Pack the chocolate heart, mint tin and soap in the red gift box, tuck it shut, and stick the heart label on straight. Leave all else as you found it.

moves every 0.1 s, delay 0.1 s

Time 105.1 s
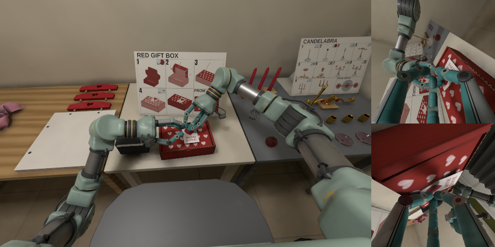C549 R505620350442568455466429438004t500491646i509505647m491505647e582581321 L496605335594527522502559419015t500516646i513492646m487492647e419630270

R500502499 L483496495
R501499498 L467494490t500504500i504498500m496498499
R501497491t500480508 L457491485t500513500i511493500m488494499
R503499484t500482507 L455491483t500520500i518490500m482490500
R504502478t500486505 L457490482t500524500i523487500m477487500
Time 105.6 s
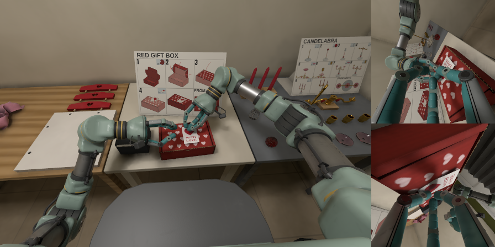C549 R505619349442568455466429438007t500486648i509505647m491505647e583581321 L487604332594527522502559419024t500521646i517490646m483490646e412629266

R504506477t500489503 L459490481t500525500i523487500m477487500
R503509483t500491503 L460489480
R502512490t500492503 L460489480
Rt500492503 L460489481
R500508496t500490503 L462490482
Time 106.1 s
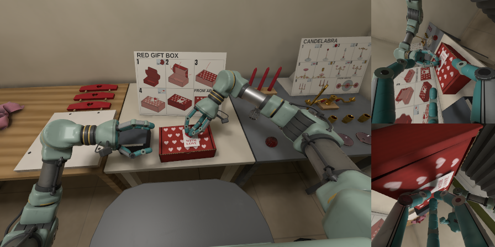C549 R506619343442568455466430438006t500488648i509505647m491505647e588584318 L468600324594527522502559419086t500552646i544475646m456475646e398625256

R500503496t500489503 L474493487
R500499495
R501497489e501505498 L498498498
R502498483
R503501478t500493503
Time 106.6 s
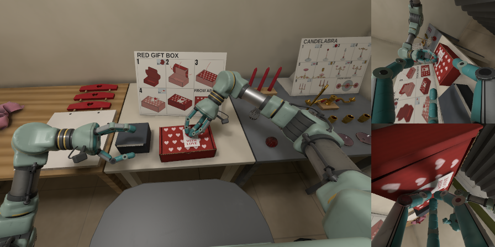C549 R506619342442568455466430438006t500487648i509505647m491505647e589584317 L458597319594527522502559419088t500552646i545474646m455474646e392622250

R503503477t500495502
R503506484t500496502
R502509490t500497502
R501508496t500497502
Rt500495502
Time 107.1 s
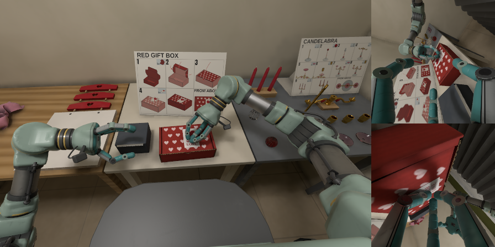C549 R507620335442568455466430438005t500489647i509505647m491505647e592588314 L458597319594527522502559419088t500552646i545474646m455474646e392622250

R500501497
R500496498
R499493505
R498493514
R497494526
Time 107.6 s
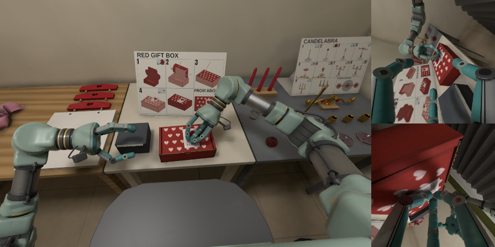C549 R507620335442568455465429438005t500488647i509505647m491505647e592587314 L458597319594527522502559419088t500552646i545474646m455474646e392622250

R496497533
R496500532t500499500
R497504525t500501500
R498507514t500501500
R500508506
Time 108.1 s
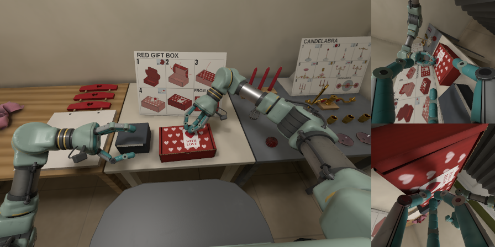C549 R505619348442568454466429439006t500488647i509505647m491505647e584582320 L458597319594527522502559419088t500552646i545474646m455474646e392622250

R501507501t500498501
R501504499t500495502
R500499499t500493503
R501493498
R503483499t500491504
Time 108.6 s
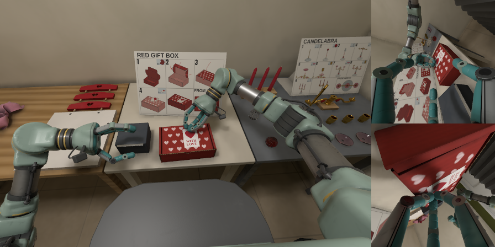C549 R505621350442568454466429438002t500494645i509506647m491506647e582582321 L458597319594527522502559419088t500552646i545474646m455474646e392622250

R507473497t500489503i503502500m497501500
R519468492t500486500i510506500m490506500
R533468484t500483499i517510500m483510500
R545471479t500481498i522513500m478513500
R549472476t500477499i524514500m476514500
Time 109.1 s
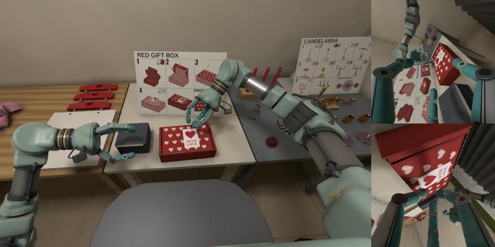C549 R511611348442568455465430438026t500475648i517510647m483510647e589577319 L458597319594527522502559419088t500552646i545474646m455474646e392622250

R550473476t500478499i522512499m478513499
R550473476m485508500
R549473476e538488477
R546474477i503502500
R532482483
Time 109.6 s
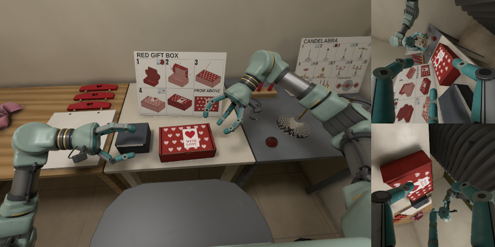C549 R532599338442568455465430438086t500448646i544525646m456525647e609572310 L458597319594527522502559419088t500552646i545474646m455474646e392622250

R516490491
R503497497
hold
hold
R483505494
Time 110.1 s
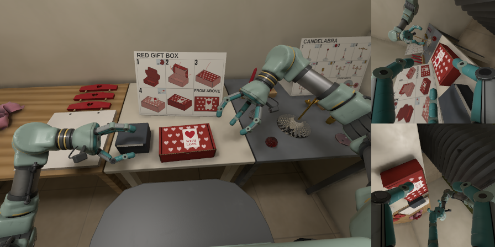C549 R540595334442568455465429438088t500448646i545526647m455526647e615570305 L458597319594527522502559419088t500552646i545474646m455474646e392622250

R466510490
R452515486
R450515486
R451515486
R452516486
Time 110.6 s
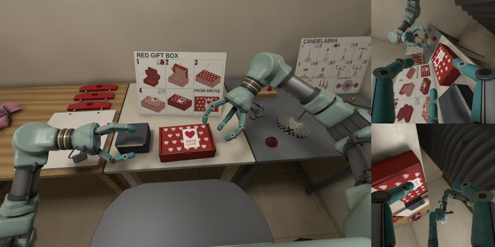C549 R527599330443568454465429438088t500448646i545526647m455526647e609575309 L458597319594527522502559419088t500552646i545474646m455474646e392622250

R453516486500500500500
R456518487
R466519490
R477521494
R489517497
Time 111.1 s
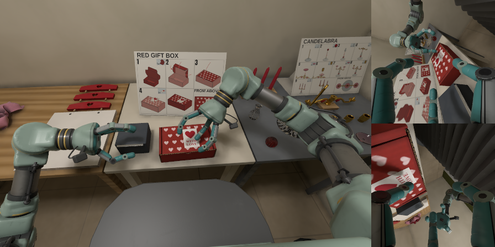C549 R507607325443568454465429438088t500448646i545526647m455526647e597584313 L458597319594527522502559419088t500552646i545474646m455474646e392622250

R497514499
R501509500
R501507500
R500505499
hold
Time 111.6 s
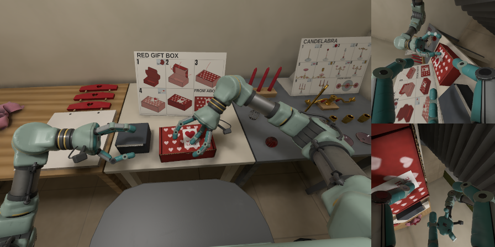C549 R504613325443568455465430438086t500450646i545526647m455526647e595587313 L458597319594527522502559419088t500552646i545474646m455474646e392622250

R500499498t500495501
R500496498t500493501
R500492499t500492501
R500490502t500493501
R499490515t500494500
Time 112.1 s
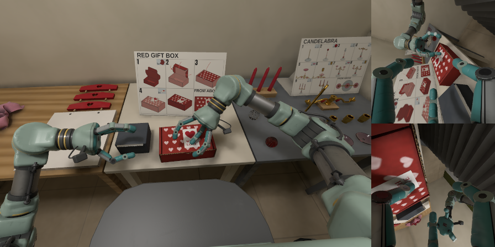C549 R504613325443568455465430438087t500449647i545526647m455526647e595587313 L458597319594527522502559419088t500552646i545474646m455474646e392622250

R497492527t500501500
R496496537
R496500537t500503500
R497505526
R499508512t500501500
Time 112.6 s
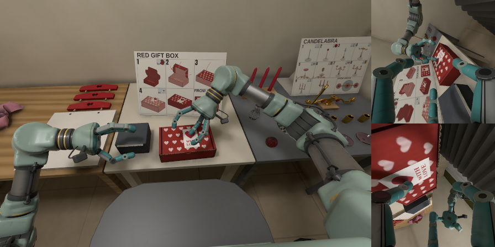C549 R503611336443568454466429438089t500446647i545526647m455526647e589582318 L458597319594527522502559419088t500552646i545474646m455474646e392622250

R500509502
R501508499
R501507499
R500505498t500495500
R500500498t500493500
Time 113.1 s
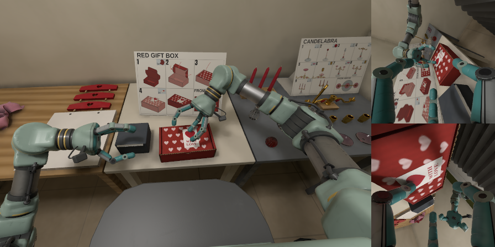C549 R502613340443568455466430438085t500453646i545526647m455526647e587582319 L458597319594527522502559419088t500552646i545474646m455474646e392622250

R500494497t500491501
R505483497t500490501
R513473498t500491501
R532470498t500496500
R550475497t500502500e534488488
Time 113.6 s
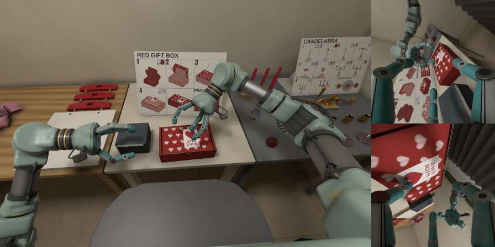C549 R504609340443568455465430438090t500444647i545526647m455526647e588579319 L458597319594527522502559419088t500552646i545474646m455474646e392622250

R563481497t500504500e542486483
R566483496e543484480
R566483496e541481479
R562484496
R543488497
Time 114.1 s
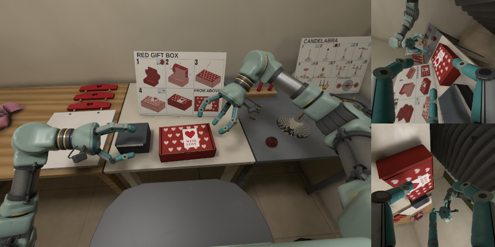C549 R528600339442568455465429438089t500447647i545526647m455526647e606572312 L458597319594527522502559419088t500552646i545474646m455474646e392622250

R521494498
hold
hold
hold
hold
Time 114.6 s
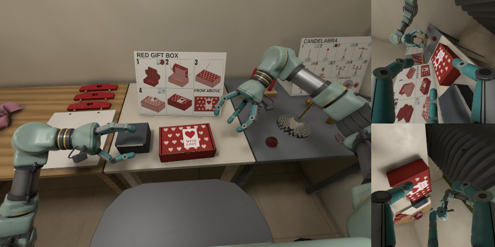C549 R540597339442568454466429438089t500447647i545526647m455526647e612569308 L458597319594527522502559419088t500552646i545474646m455474646e392622250

hold
hold
hold
hold
hold
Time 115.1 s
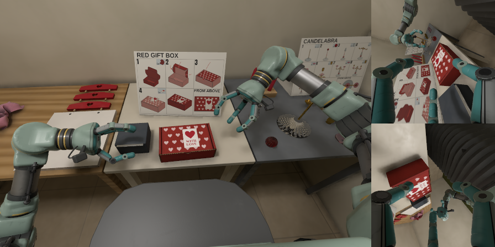C549 R539597339443568454465429438089t500447647i545526647m455526647e612569308 L458597319594527522502559419088t500552646i545474646m455474646e392622250

hold
hold
hold
hold
hold
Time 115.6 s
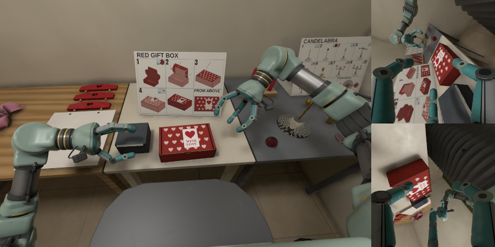C549 R540597339443568454465429438089t500447647i545526647m455526647e612569308 L458597319594527522502559419088t500552646i545474646m455474646e392622250

done
